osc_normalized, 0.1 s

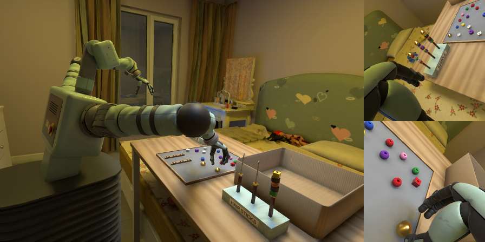R 531 -384 836, 0 0 -100, 92 -39 0, 37, tips 13 15 105, 17 64 105, 3 64 105. L 530 240 1078, 0 0 -100, -77 64 0, 81, tips 13 10 103, 18 -89 104, 3 -90 105. Base. Camera -140 -858 1209, 66 71 -23, 74 -67 5

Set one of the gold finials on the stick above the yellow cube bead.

[0.000, 0.000, 0.000, 0.000, 0.000, 0.000, 0.09, 0.000, 0.000, 0.000, 0.000, 0.000, 0.000, 0.000, 0.000, 0.000, 0.000, 0.000, 0.000, 0.000, 0.000, 0.000, -1.00, 0.000, 0.000, 0.000, 0.000, 0.000, 0.000, 0.000, 0.000, 0.000, 0.000, 0.000, 0.000]
